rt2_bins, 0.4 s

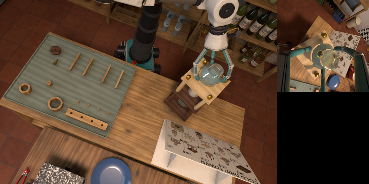R 568 171 348, 34 28 -90, 91 -32 24, 94, tips 0 -52 199, 46 28 200, -47 29 200. Base. Camera 954 -242 1037, -39 14 -91, 2 99 15

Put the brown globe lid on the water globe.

0 126 127 132 128 128 128 101 128 126 128 130 129 128 127 128 128 128 128 128
